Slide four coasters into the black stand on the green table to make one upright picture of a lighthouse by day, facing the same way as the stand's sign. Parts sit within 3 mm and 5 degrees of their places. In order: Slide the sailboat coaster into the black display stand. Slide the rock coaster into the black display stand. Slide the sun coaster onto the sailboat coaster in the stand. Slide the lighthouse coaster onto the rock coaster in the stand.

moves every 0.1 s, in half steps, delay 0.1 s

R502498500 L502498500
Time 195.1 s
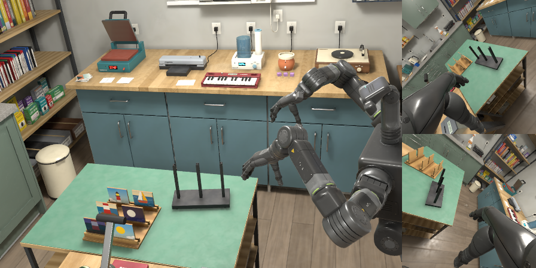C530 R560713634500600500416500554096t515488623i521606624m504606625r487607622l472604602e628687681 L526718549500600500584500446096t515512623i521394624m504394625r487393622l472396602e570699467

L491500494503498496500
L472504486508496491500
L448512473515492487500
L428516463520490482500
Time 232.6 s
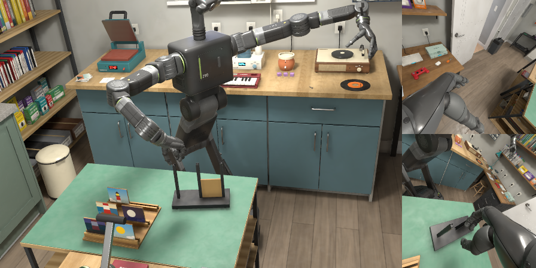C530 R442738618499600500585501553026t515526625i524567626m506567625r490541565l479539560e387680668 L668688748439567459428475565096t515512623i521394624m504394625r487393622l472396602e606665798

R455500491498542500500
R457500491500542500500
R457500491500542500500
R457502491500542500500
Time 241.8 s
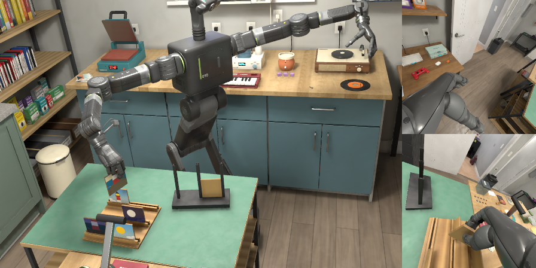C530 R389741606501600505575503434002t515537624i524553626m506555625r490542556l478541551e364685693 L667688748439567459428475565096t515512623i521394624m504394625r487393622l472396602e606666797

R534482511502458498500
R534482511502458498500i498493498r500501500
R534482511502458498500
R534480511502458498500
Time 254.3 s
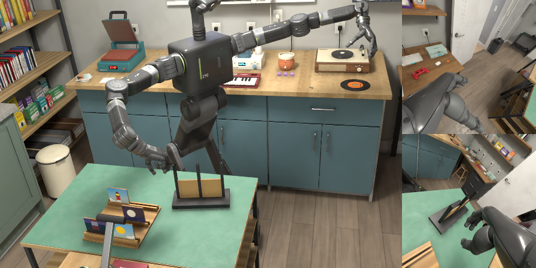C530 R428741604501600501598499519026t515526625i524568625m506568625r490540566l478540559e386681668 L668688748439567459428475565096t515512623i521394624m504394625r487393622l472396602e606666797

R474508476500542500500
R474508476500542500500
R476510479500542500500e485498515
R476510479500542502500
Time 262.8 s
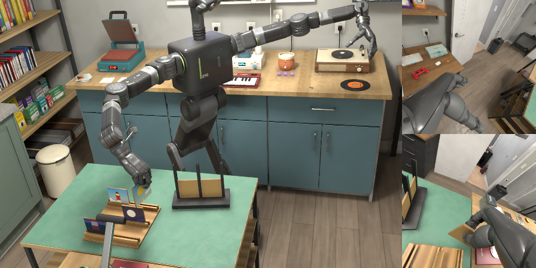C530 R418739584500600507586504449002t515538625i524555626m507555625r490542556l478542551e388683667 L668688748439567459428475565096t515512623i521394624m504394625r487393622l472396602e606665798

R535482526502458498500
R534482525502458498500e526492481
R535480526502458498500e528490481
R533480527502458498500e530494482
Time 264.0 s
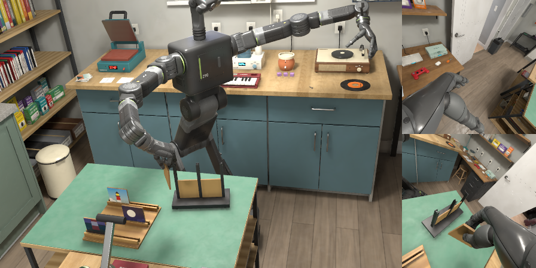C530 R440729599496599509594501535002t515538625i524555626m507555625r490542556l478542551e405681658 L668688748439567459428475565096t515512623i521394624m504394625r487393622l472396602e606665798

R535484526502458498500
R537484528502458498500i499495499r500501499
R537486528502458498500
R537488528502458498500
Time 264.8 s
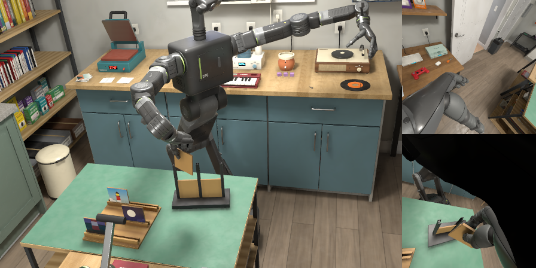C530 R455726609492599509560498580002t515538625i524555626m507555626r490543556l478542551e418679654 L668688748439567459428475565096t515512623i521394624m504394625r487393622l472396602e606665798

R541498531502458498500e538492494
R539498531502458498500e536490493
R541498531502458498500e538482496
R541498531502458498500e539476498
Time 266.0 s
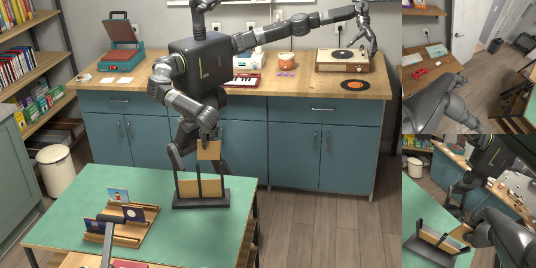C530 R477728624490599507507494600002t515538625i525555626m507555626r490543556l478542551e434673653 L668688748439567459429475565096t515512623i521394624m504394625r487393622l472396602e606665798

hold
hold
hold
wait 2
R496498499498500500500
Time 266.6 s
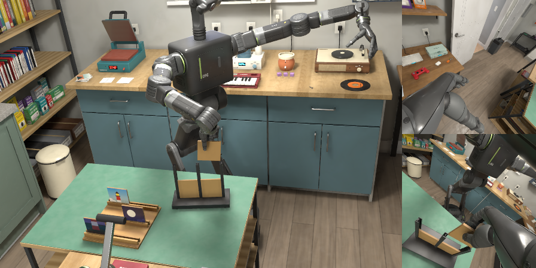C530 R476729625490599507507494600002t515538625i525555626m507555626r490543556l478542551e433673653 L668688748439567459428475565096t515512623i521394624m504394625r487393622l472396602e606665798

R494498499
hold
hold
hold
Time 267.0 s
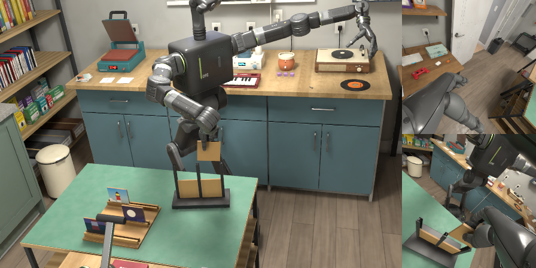C530 R476729624490599506507495600002t515538625i525555626m507555626r490543556l478542551e433673653 L668688748439567459429475565096t515512623i521394624m504394625r487393622l472396602e606665798

R497504505497502504500
R498510508497506505500
R497516505
R497518504
R502516500
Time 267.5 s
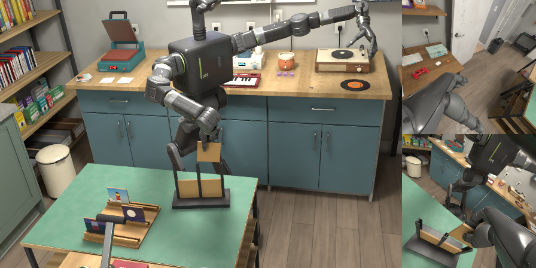C530 R476731625488599505510497599002t515538625i525555626m507555626r490543556l478542551e432674653 L668688748439567459429475565096t515512623i521394624m504394625r487393622l472396602e606665798

R506512501
R504512501
R498514502498500498500
R492518500499500494500
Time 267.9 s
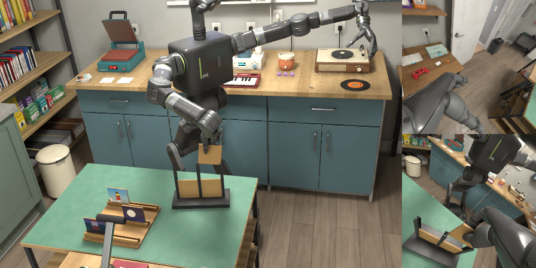C530 R477734625488599505510497599002t516538625i525555626m507555626r490543556l478542551e433676652 L668688748439567459429475565096t515512623i521394624m504394625r487393622l472396602e606665798

R487518501500500492500
R487512501499500494500
hold
hold
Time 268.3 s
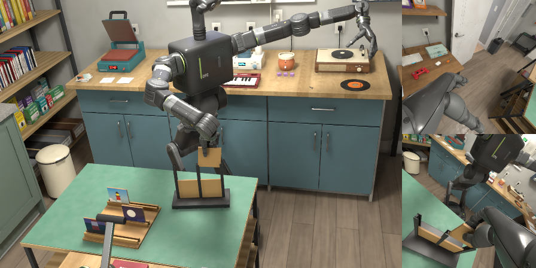C530 R476737625492600504510497599002t516538625i525555626m507555626r490543556l478542551e430677652 L668688748439567459429475565096t515512623i521394624m504394625r487393622l472396602e606665798

hold
R492512500500500492500
R486526499501498484500
R484540501502498482500e477516501
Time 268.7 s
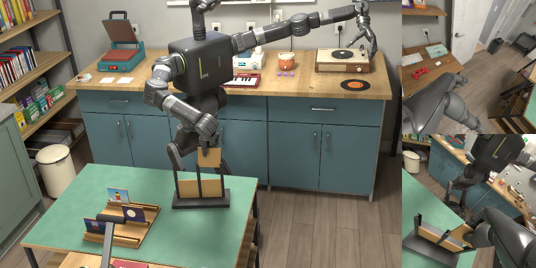C530 R475739625496600504510496599002t516538625i525555626m507556626r490543556l478542551e428678652 L668688749439567459429475565096t515512623i521394624m504394625r487393622l472396602e606665798

R489542502500500488500
R493548503
R498548502500500500500
R498542500
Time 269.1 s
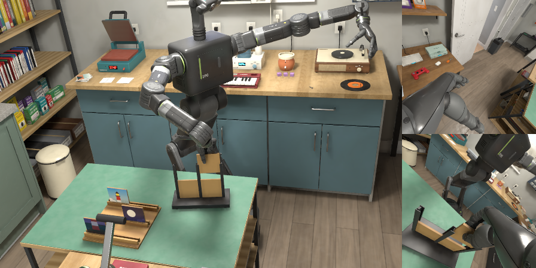C530 R474747625501600504509495599002t515538625i525555626m507555626r490543556l478542551e426682652 L668688748439567459428475565096t515512623i521394624m504394625r487393622l472396602e606665798

R498532500
R496520501
R498510502500500500500
hold
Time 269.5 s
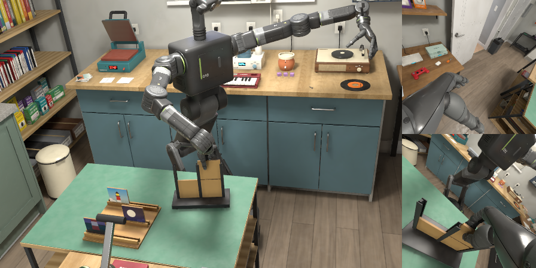C530 R474753625501600505509495599002t516538625i525555626m507555626r490543556l478542551e428684652 L668688748439567459429475565096t515512623i521394624m504394625r487393622l472396602e606665798

hold
hold
hold
R496504501t501505498i499497499m499498499
Rt500499500i500499500m500499500
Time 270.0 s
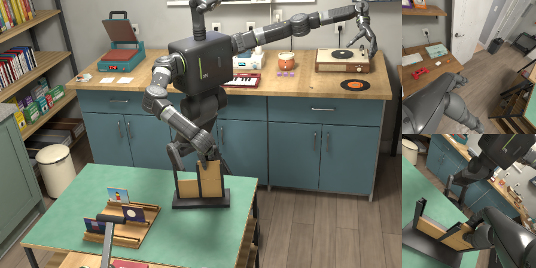C530 R474753625500600505509495599002t516538625i525555626m507556626r490543556l478542551e428685652 L668688748439567459429475565096t515512623i521394624m504394625r487393622l472396602e606665798

Ri500501500m500501500
Rt500499500i500502500m500502500
Rt500499500i500503500m500503500
Rt500498500i500503500m500503500
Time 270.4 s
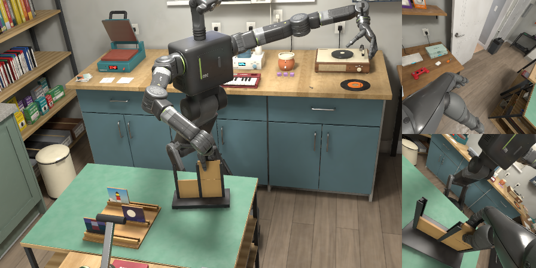C530 R474754625500600505509495599006t515536625i525557626m506558626r490543556l478542551e428685652 L668688748439567459429475565096t515512623i521394624m504394625r487393622l472396602e606665798

Rt500493500i499508500m500508500r500499504l500499503
Rt500489499i499511499m500511499r500499503
Rt500492499i499508499m500507500r500498507l501498506
Rm500503500r500499504l500499503
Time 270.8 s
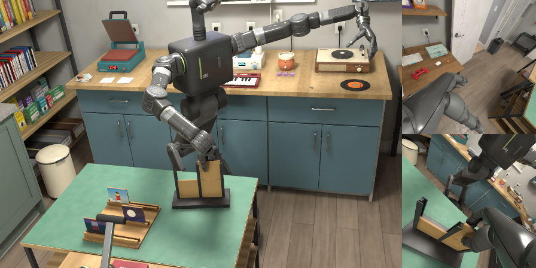C530 R474754625500600505509495599025t515527625i524567625m507568625r490541560l478541554e428685652 L668688748439567459429475565096t515512623i521394624m504394625r487393622l472396602e606665798

Rl500500503
R498496500r500500502l500500502
Rr500500502
R498494502r500500502
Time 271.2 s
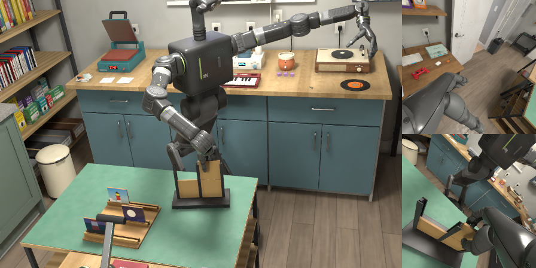C530 R474754625500600505509495599026t515526624i524568625m507568625r490541564l478540558e428685652 L668688748439567459429475565096t515512623i521394624m504394625r487393622l472396602e606665798

R498490502r500500502l501500501
R498482502
R498468502
R496454501l500499501e498472502
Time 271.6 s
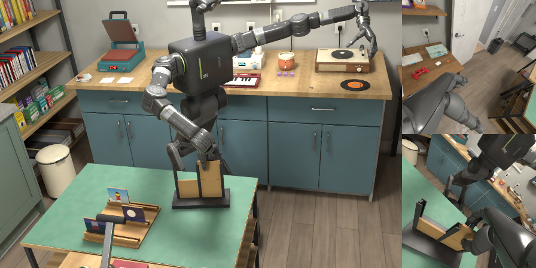C530 R474751625500600505509495599026t515526624i524568625m507568625r490541566l479540559e427684652 L668688748439567459429475565096t515512623i521394624m504394625r487393622l472396602e606665798

R488430500
R478414499
R463424502500506500500
R451450502500512502500
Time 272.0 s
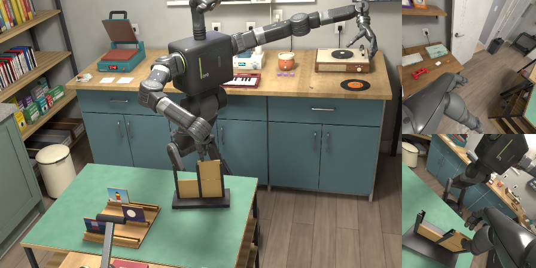C530 R471737625501600504510496599026t515526624i524568625m507568625r490540566l478539559e422676653 L668688749439567459429475565096t515512623i521394624m504394625r487393622l472396602e606665798

R445476501502524502500
R449490500502534500500
R451498500502540500500
R453500500500542500500e436498521
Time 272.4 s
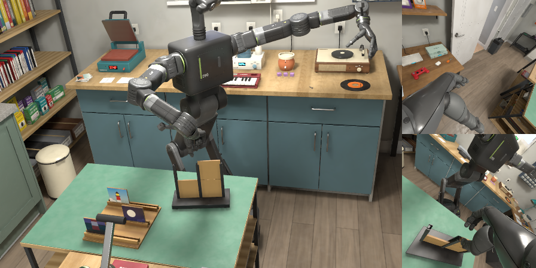C530 R461734625501600505530495595026t515526624i524568625m507568625r490540566l478539559e410676656 L668688748439567459429475565096t515512623i521394624m504394625r487393622l472396602e606665798

R453500500500542500500
R454500503500544500500
R455500501500544500500
R455500501500544502500
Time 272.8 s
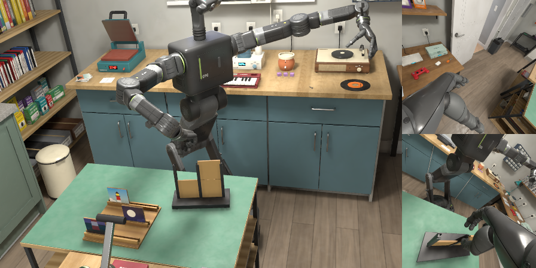C530 R453734625501600505556495583026t515526624i524568625m507568625r490540566l478539559e398676661 L668688748439567459429475565096t515512623i521394624m504394625r487393622l472396602e606665798

R455500501500542502500
R455500501500542500500
R457500501500542500500
R457500501500542500500
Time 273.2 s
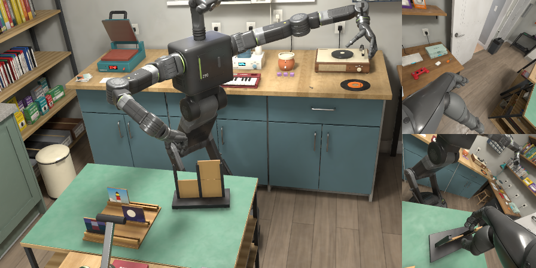C530 R444734625502600504577496564026t515526624i524568625m507568625r490540566l478539559e386678668 L668688748439567459429475565096t515512623i521394624m504394625r487393622l472396602e606666797

R457500501500542500500
R457500501500542500500
R457500501500544500500
R459500502500544500500
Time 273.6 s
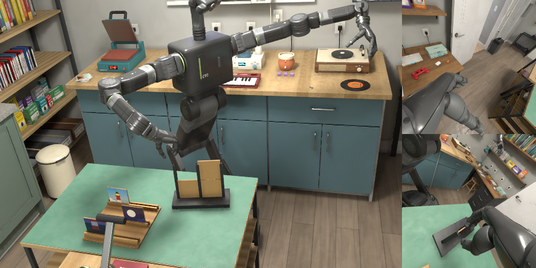C530 R437735625503600504592496539026t515526624i524568625m507568625r490540566l478539559e377681676 L668688748439567459429475565096t515512623i521394624m504394625r487393622l472396602e606666797

R459502502500542502500
R459500502500542502500
R459500502500542500500
R459500502500542500500
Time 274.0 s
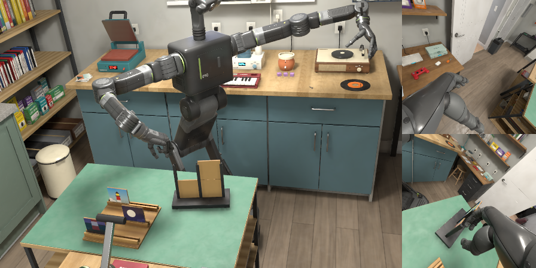C530 R429735625503600503599497511026t515526624i524568625m507568625r490540566l478539559e369684685 L668688748439567459428475565096t515512623i521394624m504394625r487393622l472396602e606666798

R459504502500542500500
R461504500500542502500e474522548
R461508500502542500500
R463510500500544500500
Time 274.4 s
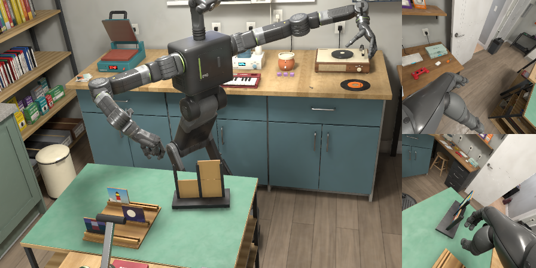C530 R421736625503600502599497483026t515526624i524568625m507568625r490540566l478539559e363688694 L667688749439567459428475565096t515512623i521394624m504394625r487393622l472396602e606665798

R461514502500544502500
R463514502500542502500
R465514501500542502500
R465516499500542500500
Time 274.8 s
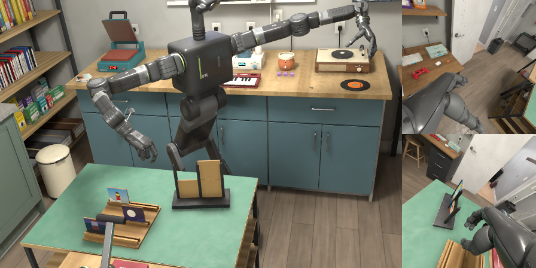C530 R414739625503600502589498455026t515526624i524568625m507568625r490540566l478539559e359690703 L667688749439567459428475565096t515512623i521394624m504394625r487393622l472396602e606665798

R465518499500542500500
R465518499500542500500e488510536
R465520501500542502500e488506538
R465520501500542502500e491508533
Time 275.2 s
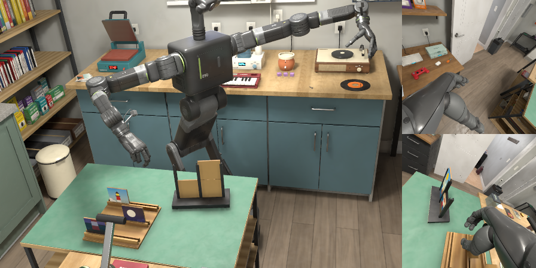C530 R407743625503600501573499432026t515526624i524568625m507568625r490540566l478539559e357692710 L667688749439567459428475565096t515512623i521394624m504394625r487393622l472396602e606666798

R465518501500542502500
R465518499500542500500
R465520499502542500500
R465522499502544500500
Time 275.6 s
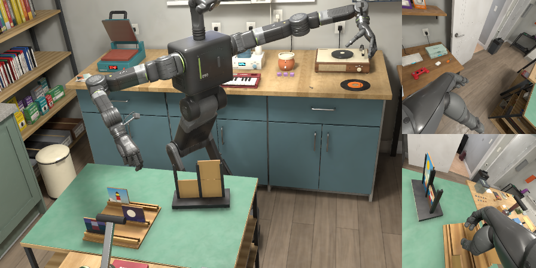C530 R399747625503600501548499412026t515526624i524568625m507568625r490540566l478539559e355691716 L667688749439567459428475565096t515512623i521394624m504394625r487393622l472396602e606665798

R465522501500544502500
R463520500500542502500
R464520499500542502500e497502516
R464522499500544502500e500510508
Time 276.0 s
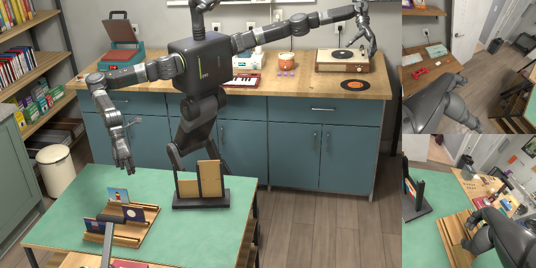C530 R393751625502600500525500403026t515526624i524568625m507568625r490540566l478539559e354690719 L667688749439567459428475565096t515512623i521394624m504394625r487393622l472396602e606665798

R465524499500544502500
R465524499500544500500
R465526499502542500500
R467528499502542500500
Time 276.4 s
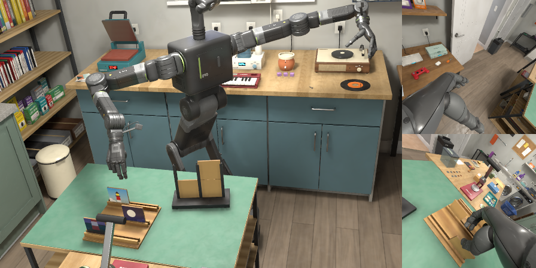C530 R386756625501600500496500400026t515526624i524568625m507568625r490540566l478539559e354692720 L667688749439567459428475565096t515512623i521394624m504394625r487393622l472396602e606665798

R470532498500542502500e504518491
R472536498500540502500
R478538499500528502500
R484538499
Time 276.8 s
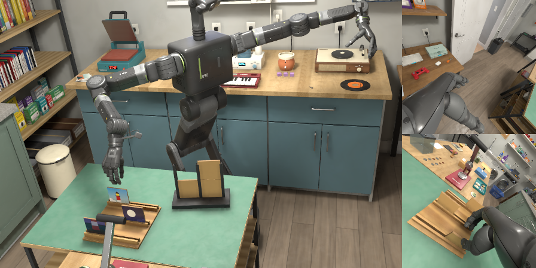C530 R381763625500600500471500404026t515526624i524568625m507568625r490540566l478539559e355694718 L667688749439567459428475565096t515512623i521394624m504394625r487393622l472396602e606666798

R492530500
hold
R500502500500500500500
hold
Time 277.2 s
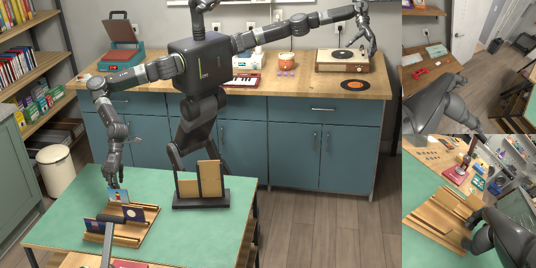C530 R379767625500600500470500405026t515526624i524568625m507568625r490540566l478539559e355695717 L667688749439567459428475565096t515512623i521394624m504394625r487393622l472396602e606665798

hold
hold
hold
R503500496
R505500497
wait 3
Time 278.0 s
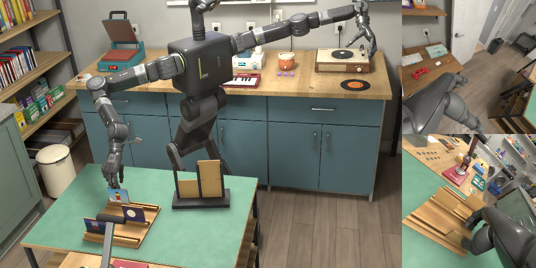C530 R380767625500600500470500405026t515526624i524568625m507568625r490540566l478539559e355695717 L667688749439567459428475565096t515512623i521394624m504394625r487393622l472396602e606666798

R500518500t500504500i500496500m500495500
R500538500t500505500i500495500
R500554500i500495500m500495500
R500556498t500504500i500495500m500494500
R500548498t500504500i500495500m500495500
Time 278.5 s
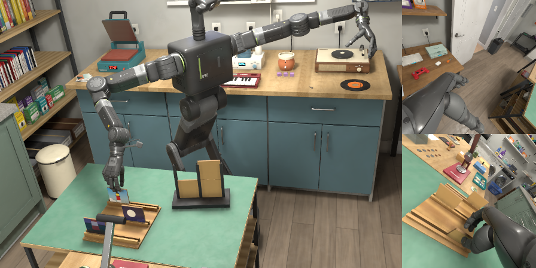C530 R380774625500600500470500405017t515531624i524562625m507562626r490540566l478539559e356695714 L667688749439567459428475565096t515512623i521394624m504394625r487393622l472396602e606666798

R502534500t500504500i500495500m500494500
R500518500t500504500i500495500m500494500
Rt500504500i500495500m500494500
Rt500504500i500494500m500495500
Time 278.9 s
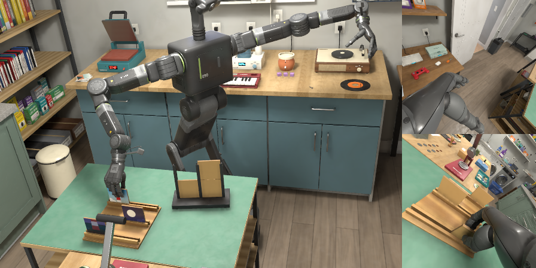C530 R380780625500600500470500405005t515535624i524556626m507555626r490540566l478539559e357695711 L667688749439567459428475565096t515512623i521394624m504394625r487393622l472396602e606665798

Rt500501500i500497500m500498499
Rt500506498i499498499m499497498r500500499l501500499
Rt501510496i499498498m499496497r500500497l501500497
hold
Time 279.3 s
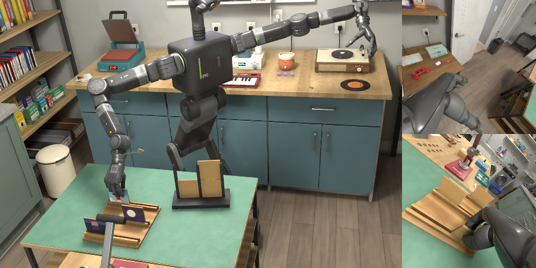C530 R380780625500600500470500405003t515536625i524554626m506553626r490540565l479539559e357695711 L667688749439567459428475565096t515512623i521394624m504394625r487393622l472396602e606666798

Rt501510497i499496498m500494497r500500497l501500497
Rt500509498m500494498r500500497l501501497
hold
Rr500500497l500500498
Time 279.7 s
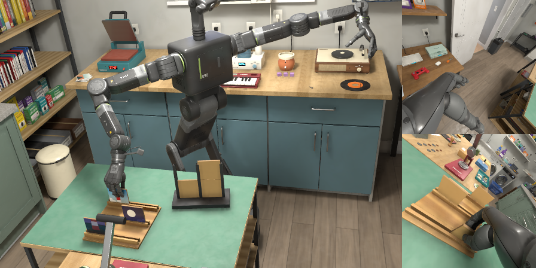C530 R380780625500600500470500405002t515537624i523554625m507553626r490540561l479540555e357695711 L667688749439567459428475565096t515512623i521394624m504394625r487393622l472396602e606665798

Rr500501497l500500498
hold
R502488500
R502468500r500501498l500501499
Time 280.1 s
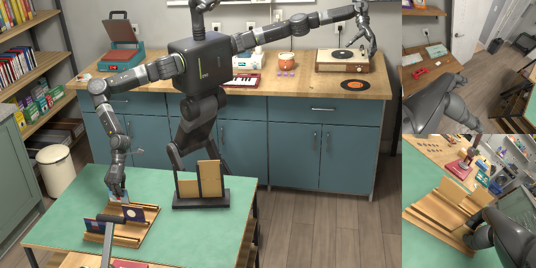C530 R380780625500600500470500405002t515537625i523554625m507553626r490541558l479540553e357695712 L667688749439567459428475565096t515512623i521394624m504394625r487393622l472396602e606666798

R500444500
R500428500
R500428500502494500500i500496499m499494497r499501499l500501499
R500438500502478500500
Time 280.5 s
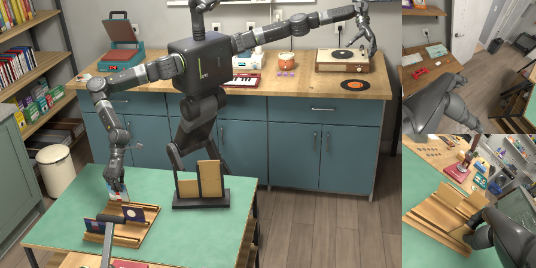C530 R380770625500600500470500405002t515537625i523554625m507553626r490542557l478541552e355693716 L667688749439567459428475565096t515512623i521394624m504394625r487393622l472396602e606665798

R500450498502466498500e494484521
R500456498502460498500e494484521
R505458497502458498500e495484513
R506458499502456498500e498484510 Le500500502
